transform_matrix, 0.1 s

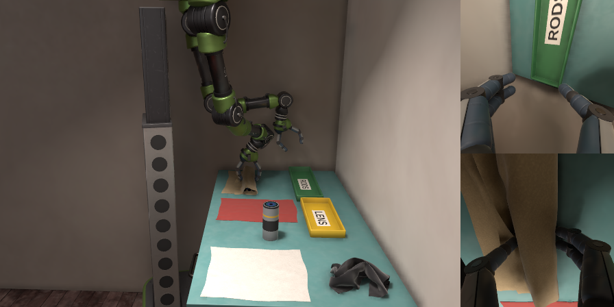R 314 97 824, 0 0 -100, 97 -23 0, 57, tips 0 -38 145, 12 37 147, -12 37 147. L 554 139 967, 48 -12 -87, -84 22 -50, 69, tips 0 44 145, 12 -42 146, -12 -43 146. Base. Camera -136 -1674 1491, 19 94 -28, 98 -20 -1
right matrix: 0.232 0.973 -0.004 0.314 0.973 -0.232 0.003 0.097 0.002 -0.004 -1.000 0.824; gripper: 0.057; thumb: 0.000 -0.038 0.145; index: 0.012 0.037 0.147; middle: -0.012 0.037 0.147
left matrix: -0.249 -0.839 0.484 0.554 -0.969 0.219 -0.119 0.139 -0.006 -0.498 -0.867 0.967; gripper: 0.069; thumb: 0.000 0.044 0.145; index: 0.012 -0.042 0.146; middle: -0.012 -0.043 0.146
base: 0.000 0.000 0.000

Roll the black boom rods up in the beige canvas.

right matrix: 0.232 0.973 -0.003 0.316 0.973 -0.232 0.002 0.096 0.001 -0.003 -1.000 0.823; gripper: 0.039; thumb: 0.000 -0.033 0.145; index: 0.012 0.032 0.147; middle: -0.012 0.032 0.147
left index: 0.012 -0.043 0.146
